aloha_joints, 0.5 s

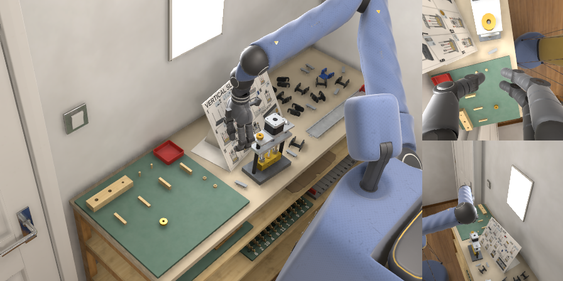R joints 133 36 -119 129 -68 27 16, 579 -157 1098, -3 0 -100, -95 30 3, 30, tips 0 -27 177, 15 26 178, -15 26 178. Torso joints 665. Base. Camera -219 916 2334, 47 -56 -68, -73 -69 6
[2.320, 0.635, -2.074, 2.243, -1.191, 0.468, 0.279, 0.20, 0.000, -0.027, 0.177, 0.015, 0.026, 0.178, -0.015, 0.026, 0.178, 0.665, 0.000, 0.000, 0.000]

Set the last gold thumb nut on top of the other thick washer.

[2.216, 0.416, -2.035, 2.150, -1.104, 0.416, 0.134, 0.20, 0.000, -0.027, 0.177, 0.015, 0.025, 0.178, -0.015, 0.026, 0.178, 0.664, 0.000, 0.000, 0.000]
